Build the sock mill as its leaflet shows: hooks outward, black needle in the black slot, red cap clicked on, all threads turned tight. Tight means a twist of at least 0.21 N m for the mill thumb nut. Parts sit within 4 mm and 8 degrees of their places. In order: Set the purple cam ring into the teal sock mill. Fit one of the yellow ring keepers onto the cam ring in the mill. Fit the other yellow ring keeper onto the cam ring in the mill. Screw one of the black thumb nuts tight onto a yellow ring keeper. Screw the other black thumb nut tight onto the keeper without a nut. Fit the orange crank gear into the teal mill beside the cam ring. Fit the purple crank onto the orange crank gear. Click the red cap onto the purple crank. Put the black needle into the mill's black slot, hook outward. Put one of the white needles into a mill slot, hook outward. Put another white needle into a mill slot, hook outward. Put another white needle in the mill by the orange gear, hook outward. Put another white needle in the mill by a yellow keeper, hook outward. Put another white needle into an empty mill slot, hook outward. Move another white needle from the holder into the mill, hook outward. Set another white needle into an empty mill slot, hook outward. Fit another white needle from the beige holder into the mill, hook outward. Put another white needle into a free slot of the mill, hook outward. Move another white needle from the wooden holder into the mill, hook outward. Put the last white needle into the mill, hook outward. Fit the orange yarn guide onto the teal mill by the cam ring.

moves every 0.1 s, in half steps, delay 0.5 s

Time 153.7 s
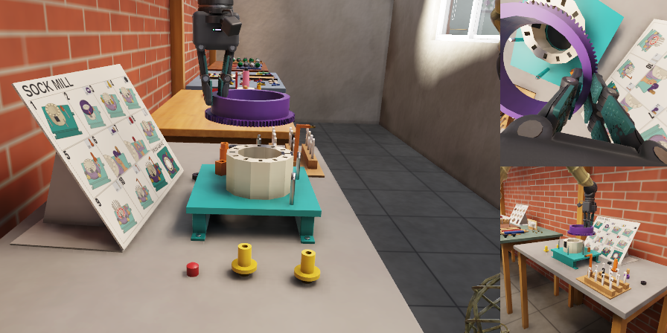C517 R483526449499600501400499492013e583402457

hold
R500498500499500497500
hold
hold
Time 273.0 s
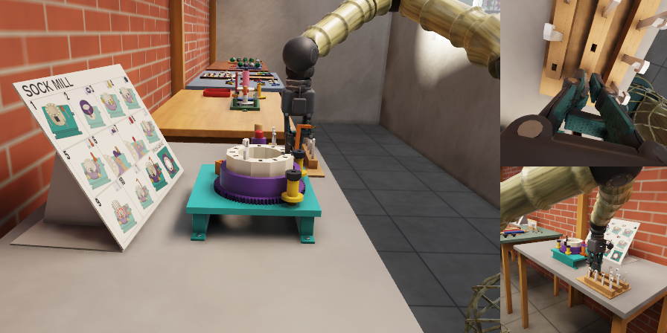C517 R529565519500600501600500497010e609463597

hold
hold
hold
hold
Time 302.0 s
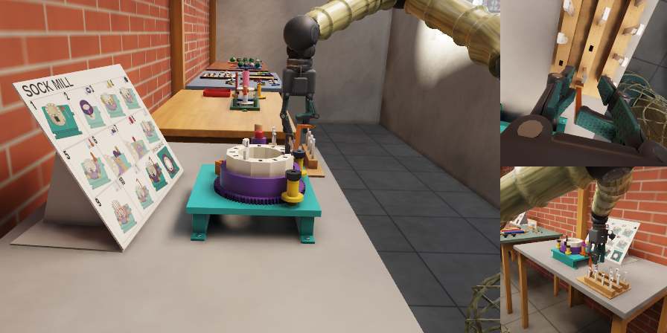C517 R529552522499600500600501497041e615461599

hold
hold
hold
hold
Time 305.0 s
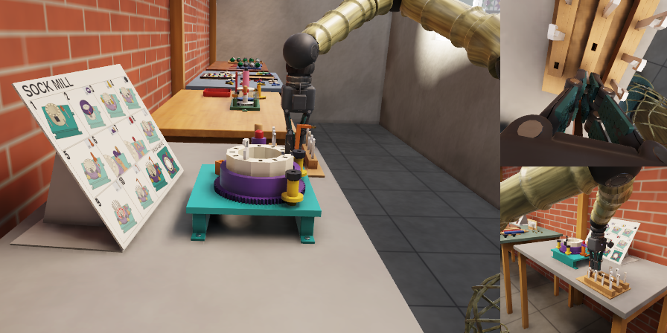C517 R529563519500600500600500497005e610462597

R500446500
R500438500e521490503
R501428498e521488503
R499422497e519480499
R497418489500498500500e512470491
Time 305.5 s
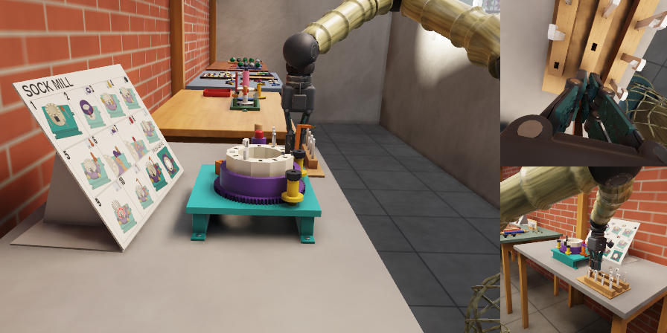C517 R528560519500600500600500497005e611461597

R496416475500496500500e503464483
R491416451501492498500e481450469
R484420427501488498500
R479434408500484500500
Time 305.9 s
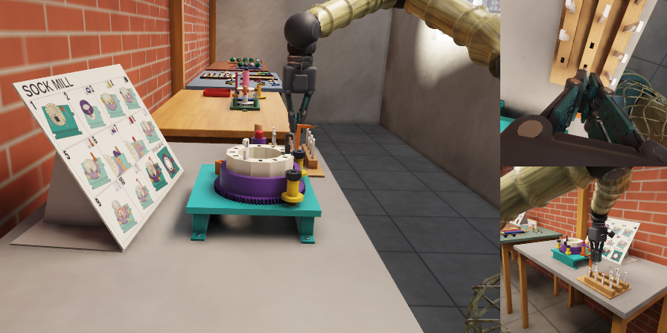C517 R529546519499600500600501497005e616458598

R478446398500484500500
R478460393498482499500e436448434
R477470390497482501500e433456432
R476480388497482501500e430462428
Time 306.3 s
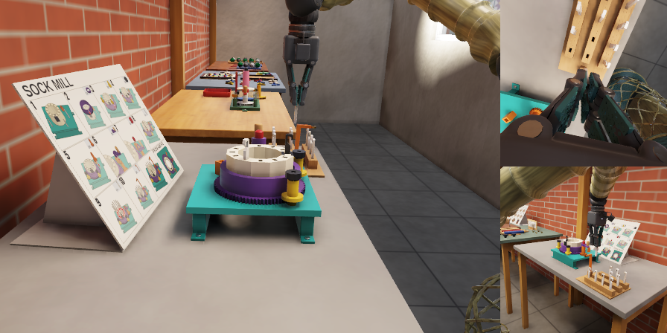C517 R527528512499600500600501502005e612447591

R476486385499480502500e429464423
R477492383500480500500e427472417
R476498385498480499500e429478418
R475508387497480501500e430484417
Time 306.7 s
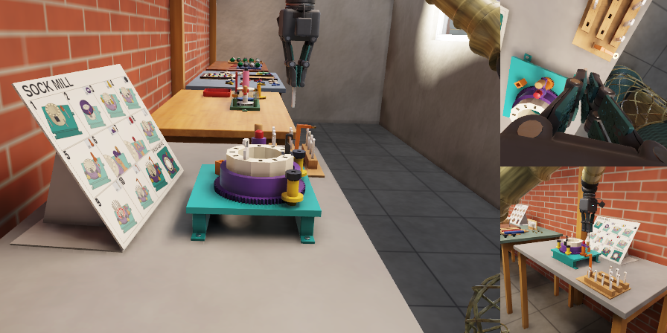C517 R523517490500600500599500514005e599435576

R475514387499482502500e431490415
R476524388499482502500e429498414
R478534393497482501500e432506418
R481544413497484501500e441512430
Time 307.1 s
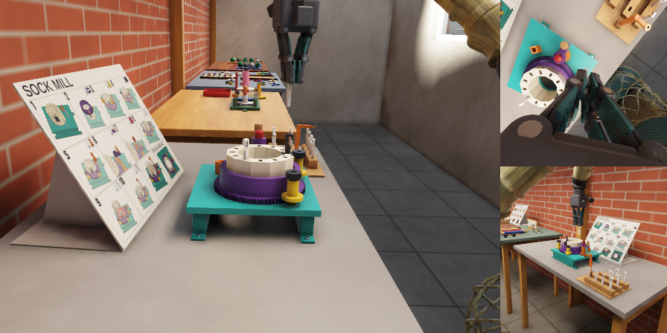C517 R518514465500600501596500528005e583427558

R484550436497490501500e451518445
R491548463499494502500e466518467
R496542484499496502500
R499524497
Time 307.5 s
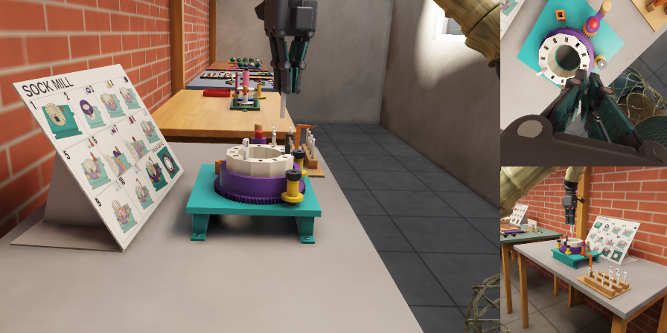C517 R513518441500600500591500542005e568426539

R500508500
hold
hold
R500504500
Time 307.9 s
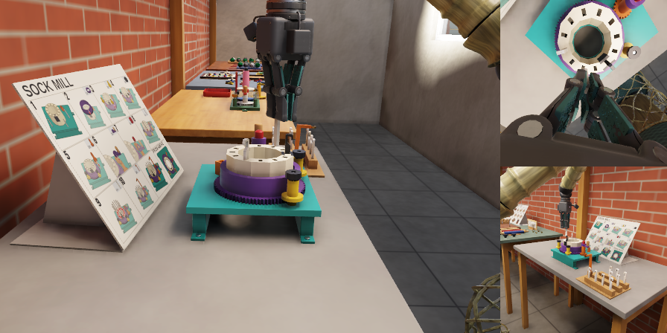C517 R510528429500600500588500548005e561429530

R500508500
R500510500
R500512500
R500518500
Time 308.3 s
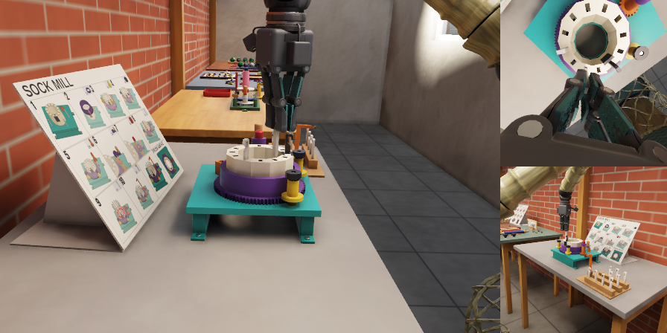C517 R510530429500600499587501548005e560430530

R501526498
R501532498
R501532498
R500528500
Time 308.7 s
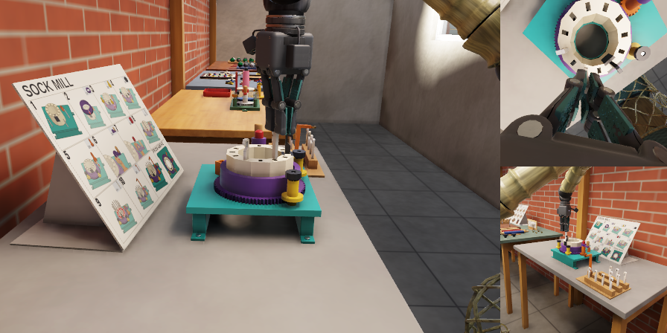C517 R510532429500600499587501548005e560430530

R500524500e488514500
R500514500
hold
hold
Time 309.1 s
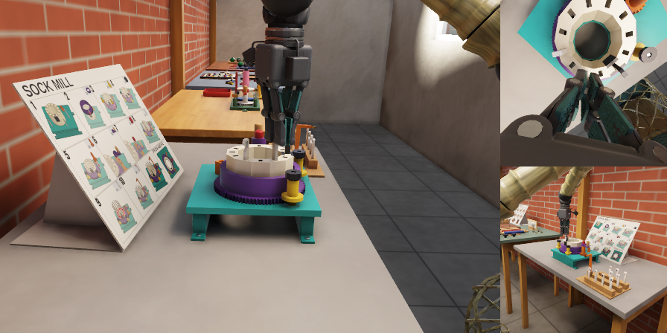C517 R510538429500600500588500548005e558432528

R500502500500500500510
R500500500499500497506
hold
R500500500500500500500
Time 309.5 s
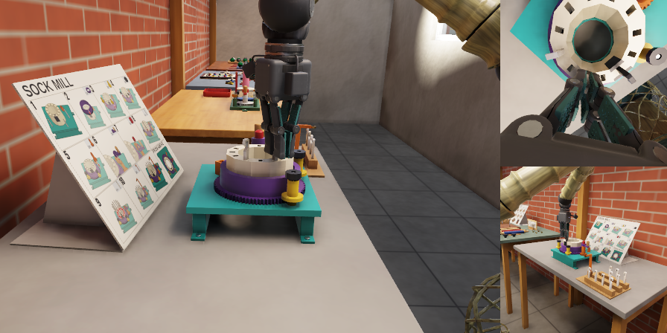C517 R510542429500600500587501548005e556434528

R501500498
hold
hold
hold
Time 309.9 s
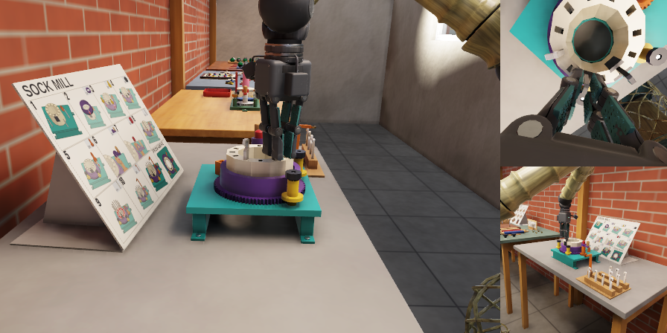C517 R510542429501600499588500548011e556434529

R500486500
R500470500
R501456498
R502450504500502500500
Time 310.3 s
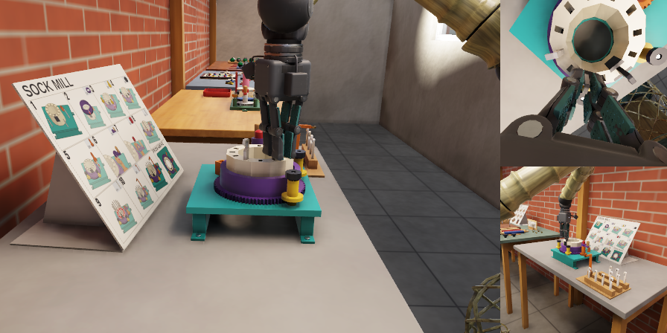C517 R510542429500600499587500548012e556434528

R508442526500506500500e533482530
R519438552500508500503e547482554
R529446583500512500500e562484577
R536460603500518500503e572488592
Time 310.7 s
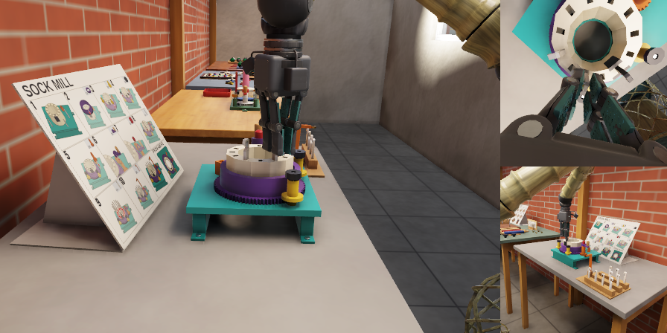C517 R510538429500600499587500548012e558432529

R539474614501520498500e578498597
R538484616501518498500e579506596
R539492617501518498500e582514595
R541498618503520499504e583522593
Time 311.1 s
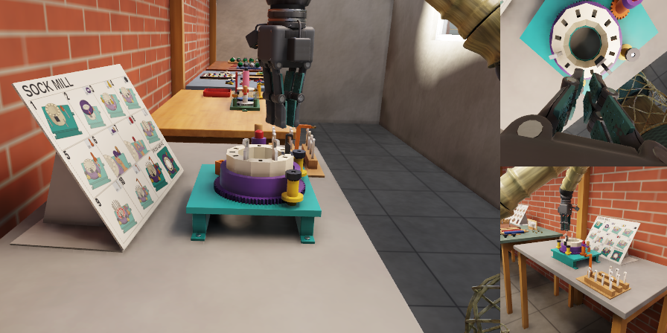C517 R513525436500600499590501544015e568428540

R539506617503520499500e584532591
R539512617501520498500e585540590
R539520617501520498500e585548585
R538528616503518499500e584556582
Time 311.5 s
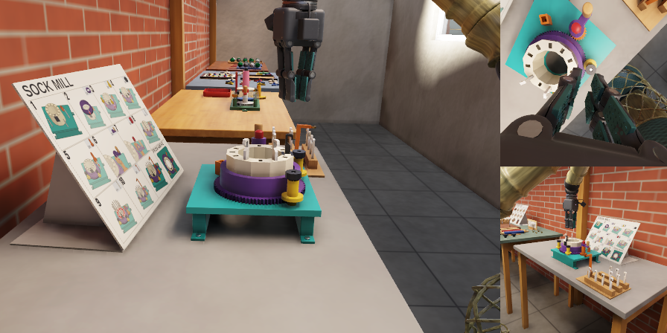C517 R521520461500600499595501532017e585429561

R536538610503518499500e580566578
R536548606503518499503e576574573
R533562599503516499500e567580564
R530576589503514499500e560584557
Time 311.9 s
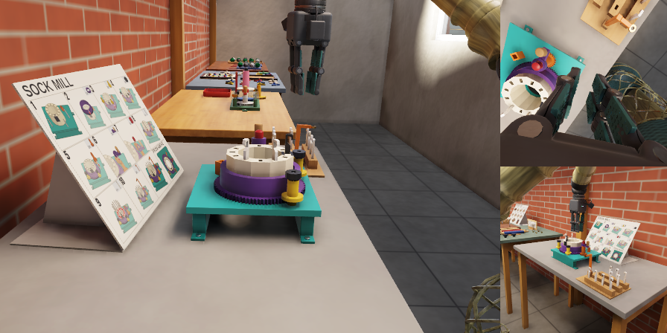C517 R529522486500600498599501517021e604438581

R521582565503512499500e538576542
R515582543503508499500e519556527
R509568521
R505548507
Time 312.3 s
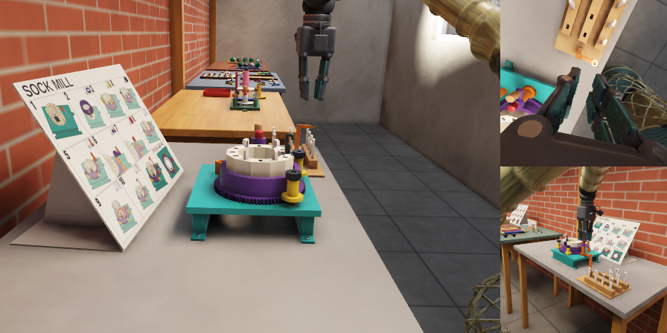C517 R537530510499600499600501504024e621454597

R502526501
hold
hold
hold
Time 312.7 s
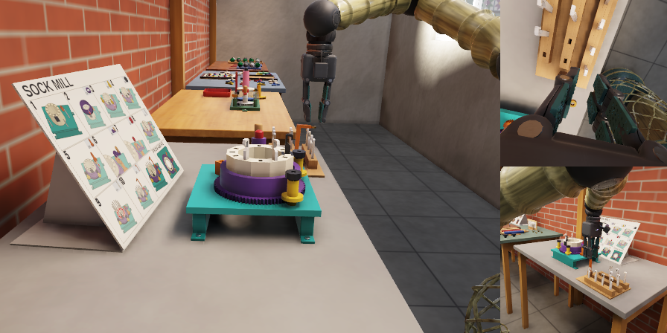C517 R541547522500600499600500497024e626467604

hold
hold
R499498497
hold
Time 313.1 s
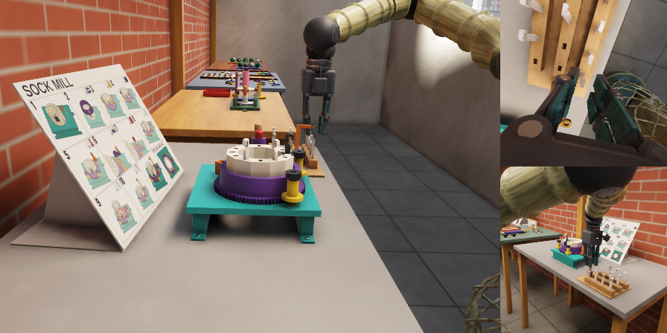C517 R541552523500600500600500497024e626468604

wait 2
R501522487500500500497
R500544475500500500495
R497548480
R499540493
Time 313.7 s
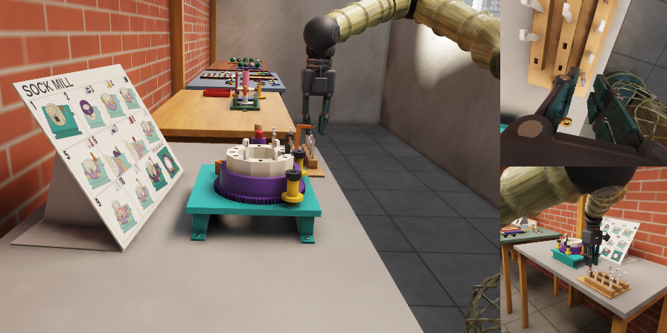C517 R541552523500600500600500497024e626467604

R501524498
R500508500
hold
R501498498500502500480
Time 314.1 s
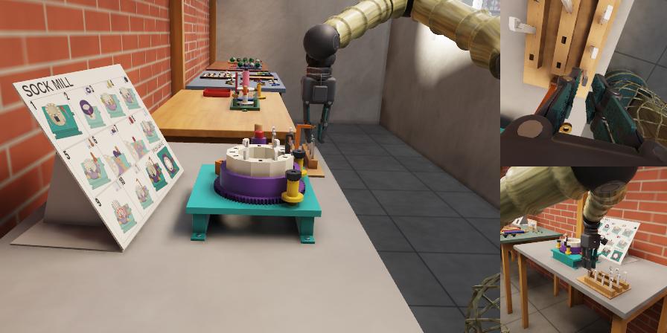C517 R541559519500600500600500497019e620465602

Re504510505
hold
hold
hold
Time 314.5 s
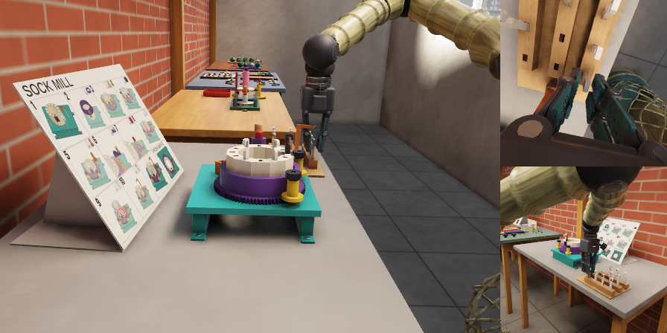C517 R541563519500600500600500497019e619466602

hold
R500484500
R500466500
R501448498
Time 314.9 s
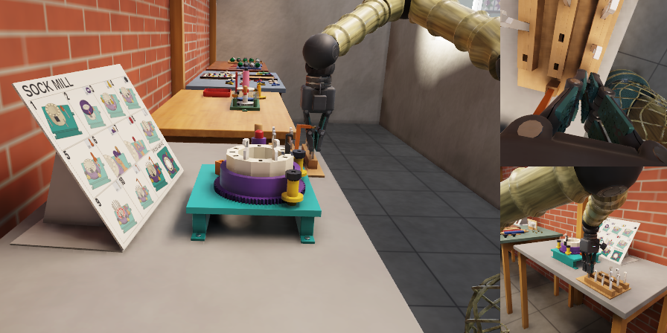C517 R541562519500600500600500496005e620467602

R499436497
R498426499
R499420497e519484499
R495416488
R486412476
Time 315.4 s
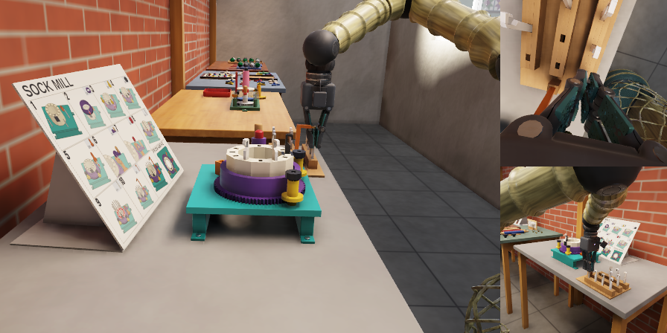C517 R541558519500600500600500496005e622466602

R470412451500498500500
R456420427e445416443
R447438408e423414429
R442456400e414422421
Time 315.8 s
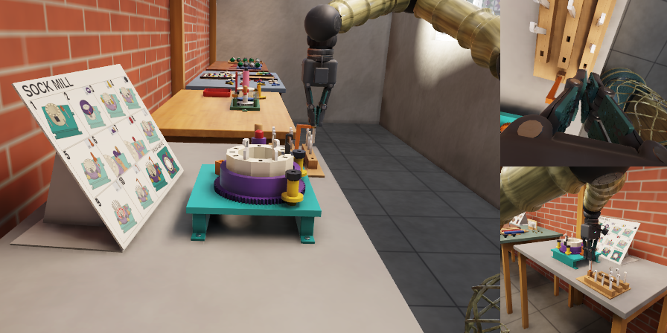C517 R541542519499600500600501496005e625461602

R439470396e411432415
R439482394e410446412
R438494391e409458409
R435504392e408468406
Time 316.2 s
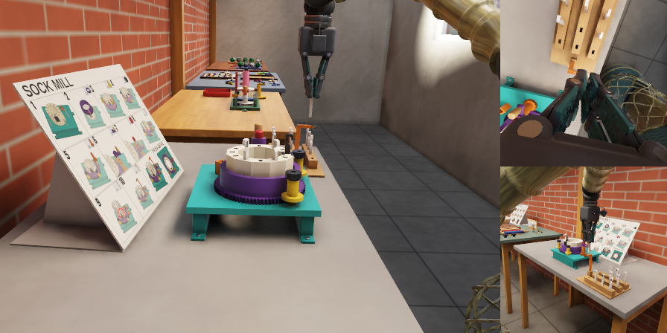C517 R534524507500600500600500497005e615444590

R435514392499498502500e410478407
R439522396e414488409
R446532409e422498419
R455540426e434506435
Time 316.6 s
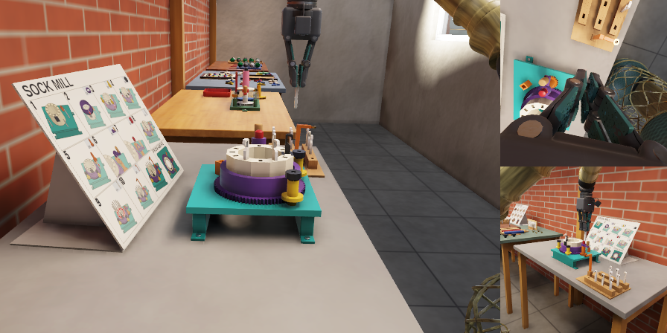C517 R521518485500600500600500497005e595430570

R471544454
R487542479
R496526495
hold
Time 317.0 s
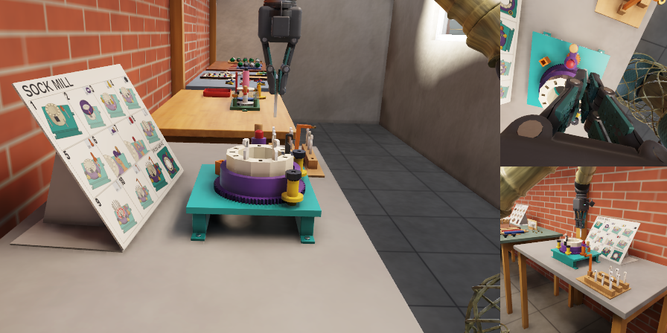C517 R508521462500600501600500498005e576427550

hold
hold
hold
hold
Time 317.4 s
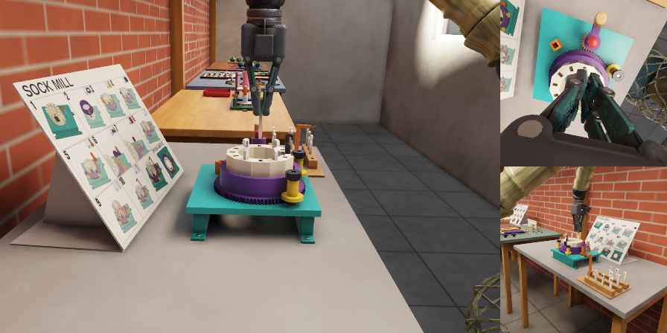C517 R503530453500600500600500498005e569429544

R499500502
hold
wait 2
R501504498498498499500
R502508497
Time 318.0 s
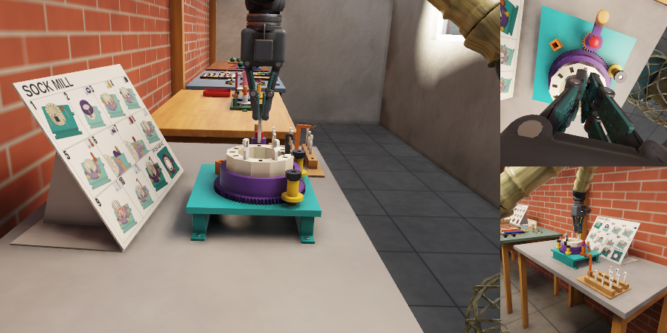C517 R503530453500600500600500498005e569429544

R501512498
R501512498
R501518498
R500524500
R500530500
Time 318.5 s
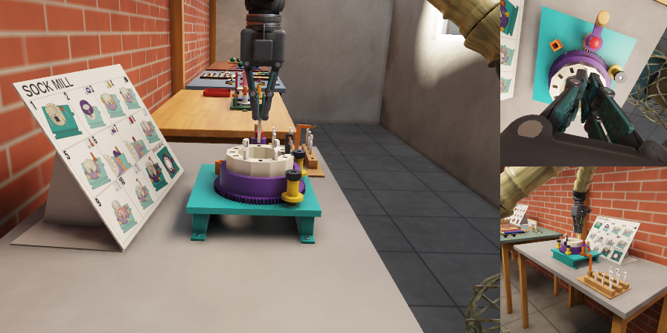C517 R503531453500600499600500499005e569430544

R500532500e487516499
R501530498
R500524500
R500512500
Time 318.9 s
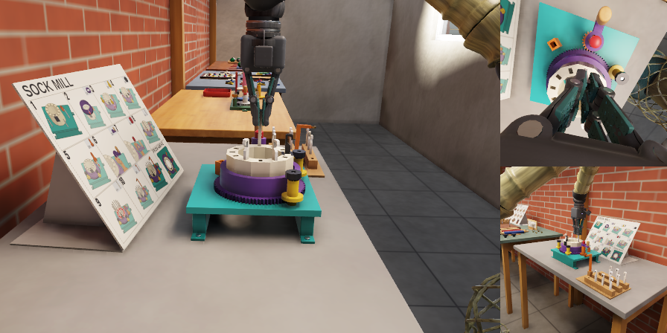C517 R503534453500600499600500499005e568431544

hold
hold
R500502500501500498510
R500502500501500498506
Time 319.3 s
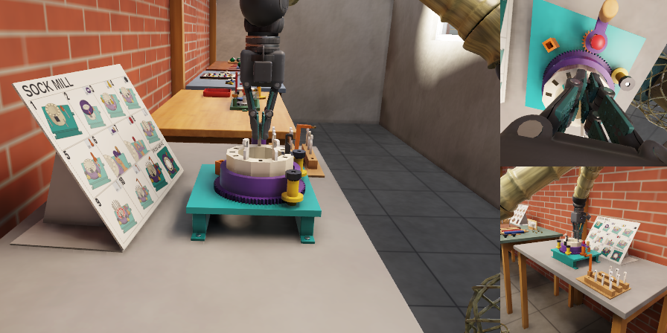C517 R503541453500600499600500499005e565433543

hold
hold
hold
hold
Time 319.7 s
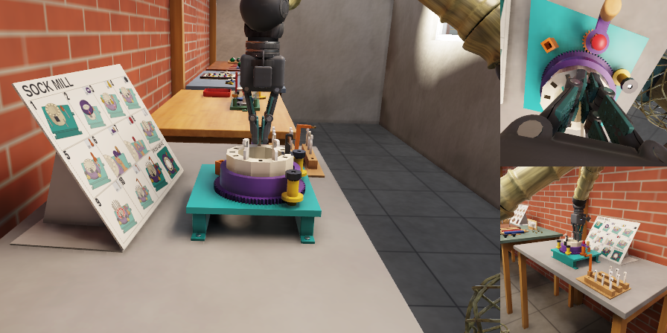C517 R503541453500600499600500499005e565433543

hold
hold
R501486498
R501470498
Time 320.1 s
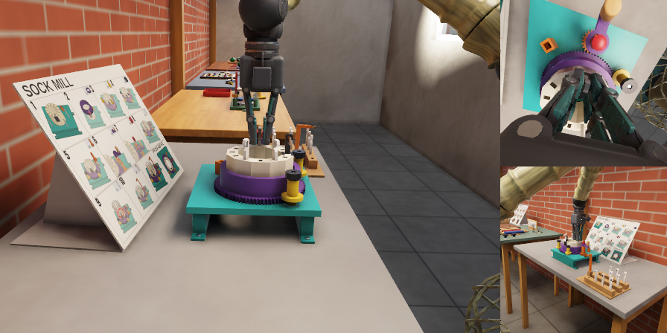C517 R503542453501600500600499499012e565433543

R500456500
R501452505e520490514
R506452529e531494534
R510456559500500500504
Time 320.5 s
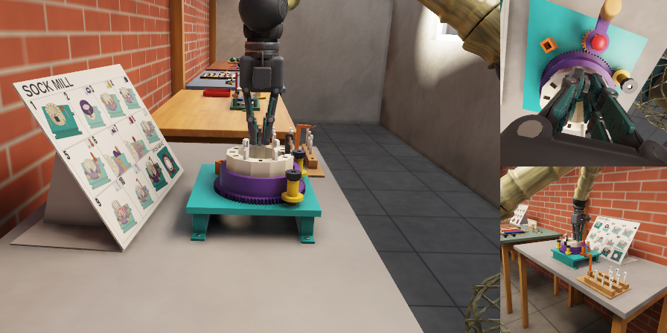C517 R503542453501600500600499499012e565433543

R517474588
R521496604500502500506e558518584
R521512613e560530589
R520518615e561534583
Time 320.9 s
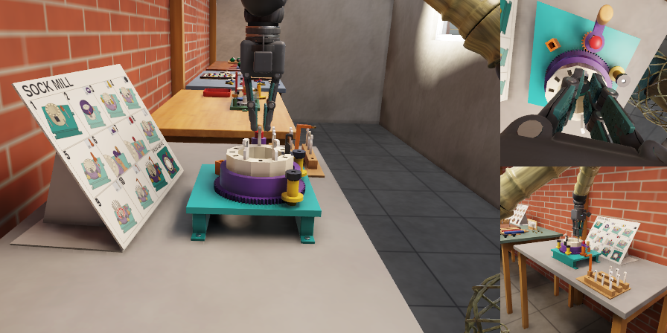C517 R503532454501600499600499499012e570430546

R521524613e561536579
R523528610501502498504e560540576
R521532609e559542570
R518538609e562548570
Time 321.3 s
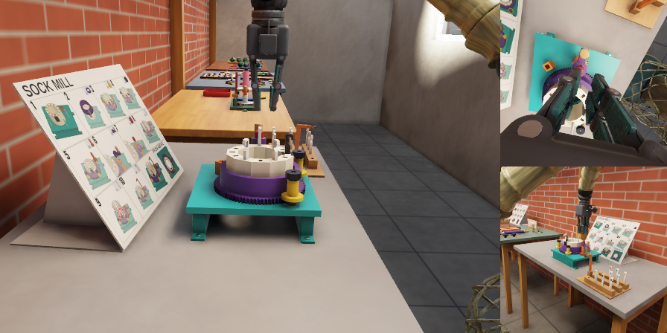C517 R506528474500600499600500498019e582434563

R520544606502500501500e558552563
R519548600e555552557
R518548586e547550547
R513550570503502499500
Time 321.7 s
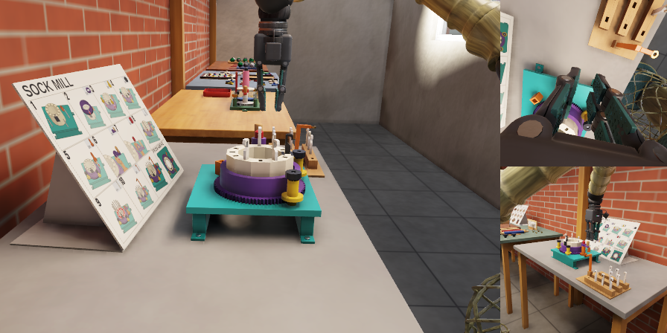C517 R511534498500600499600500497023e596442580

R508546543
R503536523
R502520508
hold
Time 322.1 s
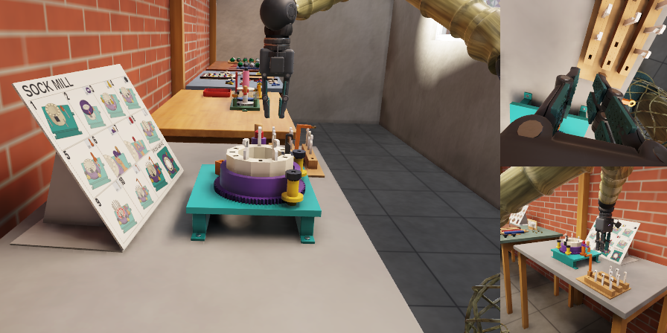C517 R515543521500600498600500497023e608454593

hold
hold
hold
hold
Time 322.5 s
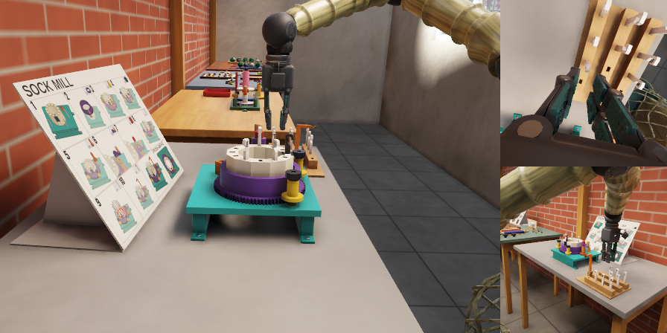C517 R516552529500600499600500496023e610458596

R499498497
hold
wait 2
R501522498
R501546498500500500497
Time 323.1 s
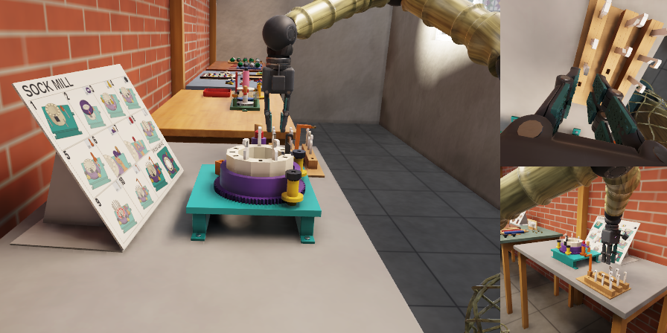C517 R516552529500600500600500496023e610458596

R498550499e486518504
R500538500
R501520498
R501506498
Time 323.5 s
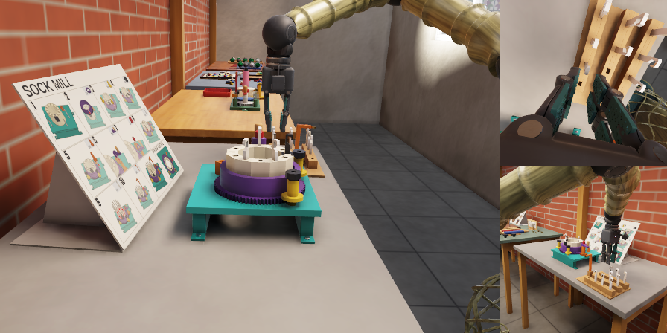C517 R516554529500600500600500496023e609458595

hold
R501498498500500500480
hold
hold
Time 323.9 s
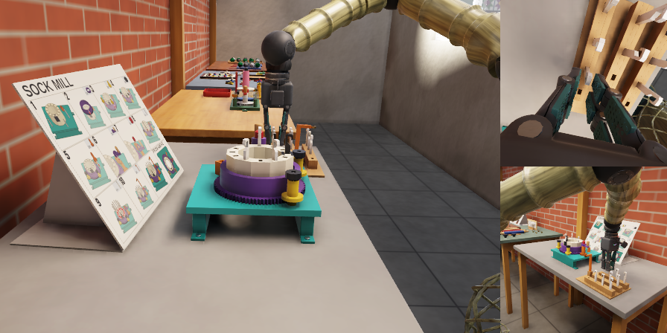C517 R516562529500600500600500496020e607461596

hold
R500500500
hold
hold
